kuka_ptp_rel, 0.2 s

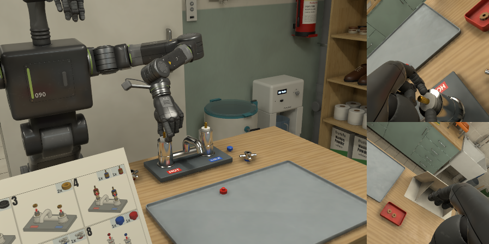R joints 139 4 -76 65 -89 106 -118, 435 39 1341, 0 0 -100, 100 0 0, 96, tips 15 -12 123, 21 106 124, 4 106 125, -13 107 122, -28 104 102. L joints 111 66 -110 122 62 -62 60, 467 261 949, 0 -1 -100, -100 7 0, 13, tips 17 -27 107, 18 -66 108, 6 -45 63, -10 -42 56, -22 -42 51. Torso joints 263. Camera 1453 -177 1402, -84 43 -34, 46 88 -4

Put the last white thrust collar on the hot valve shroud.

L: PTP_REL {A1 0.72, A2 -0.08, A3 0.56, A4 0.04, A5 1.05, A6 -1.02, A7 0.04}
L: GRIP(16.1)
L: SET_thumb({thumb_x 0.0, thumb_y 2.3, thumb_z -0.1})
L: SET_index({index_x -0.2, index_y -1.8, index_z 0.0})
